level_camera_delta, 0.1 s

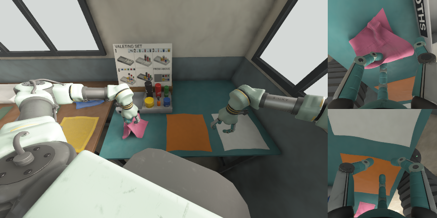R 317 543 321, 0 100 0, -35 0 -94, 46, tips 0 -31 147, 27 15 147, -27 15 146. L -190 579 379, 0 100 0, -4 0 100, 52, tips 0 85 146, 9 -2 145, -8 -2 145. Base. Head 22 50. Camera 653, 0 77 64, 100 0 0

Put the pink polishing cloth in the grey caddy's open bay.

R500500500t500499500i500500500m500500500 L501494500500500500485i493501496m507501496
